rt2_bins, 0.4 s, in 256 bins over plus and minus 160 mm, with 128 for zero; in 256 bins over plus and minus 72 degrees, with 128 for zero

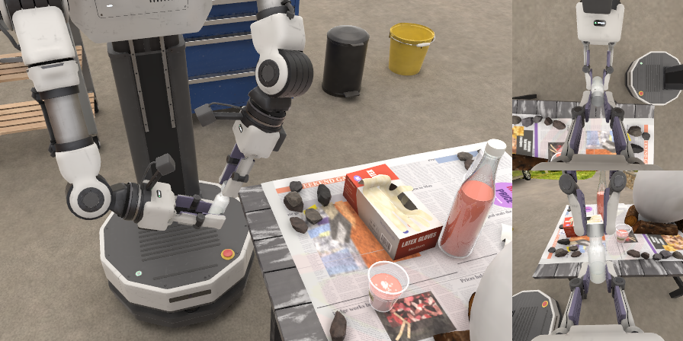R 620 49 198, 3 91 -42, 100 -3 1, 24. L 620 83 266, -1 -41 -91, -100 4 -1, 21. Camera 1215 -38 803, -74 21 -64, 27 96 0

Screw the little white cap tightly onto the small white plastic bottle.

0 128 128 128 128 128 128 211 126 128 128 128 128 128 210
